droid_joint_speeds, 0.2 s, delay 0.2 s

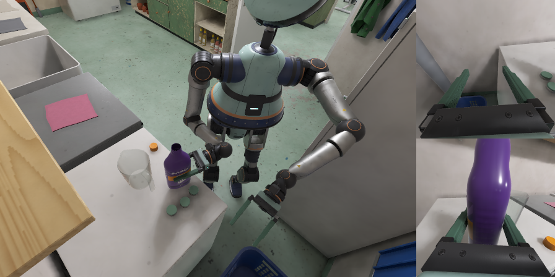R joints 0 10 -28 113 -79 -96 -107, 404 -334 129, 44 -89 -7, -90 -44 -1, 61. L joints 83 15 -110 77 -15 -19 -71, 627 -90 147, 68 -67 -30, -70 -71 0, 80. Torso joints 390. Camera 799 -258 829, -63 7 -78, 2 100 7

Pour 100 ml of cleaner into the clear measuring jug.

[0.67, -0.10, 0.30, -0.80, 0.21, 0.24, 0.29, 0.36, 0.01, 0.00, 0.00, 0.02, 0.00, -0.01, 0.00, 0.00, 0.000]
